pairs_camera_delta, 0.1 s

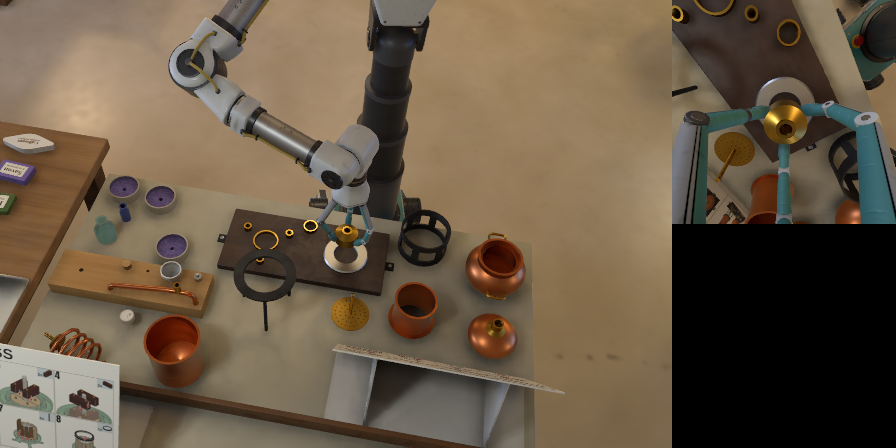R 23 25 1587, -6 61 79, 94 -24 26, 46, tips 0 -27 199, 26 15 199, -27 16 199. Base. Camera 1365, 6 -61 -79

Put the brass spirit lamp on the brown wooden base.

position x=+4 y=+1 z=-1 rotation rx=-0.2 ry=+0.2 rz=-0.4 grip=-15 thumb thumb_x=+0 thumb_y=+15 thumb_z=-4 index index_x=-24 index_y=-11 index_z=-7 middle middle_x=+24 middle_y=-11 middle_z=-7 | base forward=+0 left=+0 turn_left=+0.0
